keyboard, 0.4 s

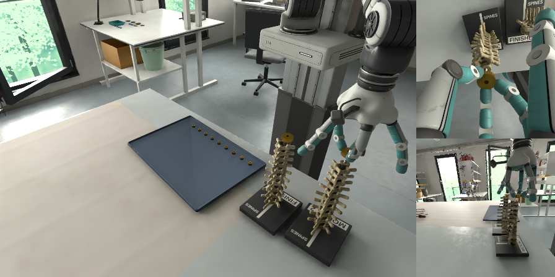R 292 357 443, 0 100 0, 31 0 95, 21, tips 0 -19 146, 95 -31 143, 12 16 146, -10 14 145, -88 -29 145. Base. Camera 626, -1 59 81, 100 2 0

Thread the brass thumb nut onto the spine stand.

> a1 f8 s3 x15
